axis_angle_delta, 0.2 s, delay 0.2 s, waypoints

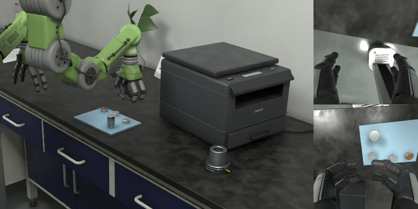R 517 -132 930, 0 -1 -100, 16 99 -1, 24, tips 19 -20 130, 18 20 131, -18 20 131, -18 -20 131. L 360 279 940, 0 0 -100, 0 -100 0, 126, tips 18 74 147, 18 -74 147, -18 -74 147, -18 74 147. Base. Camera -860 -1364 1630, 73 58 -36, 63 -78 2

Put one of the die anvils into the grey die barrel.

right position: 0.4 2.7 -3.4; rotation: 0.93 -0.37 0.04 0.5; gripper: 2.5; thumb: 0.0 0.0 0.0; index: 0.0 0.0 0.0; middle: 0.0 0.0 0.1; ring: 0.0 0.0 0.0
left position: 0.0 0.0 0.0
base: 0.0 0.0 0.0
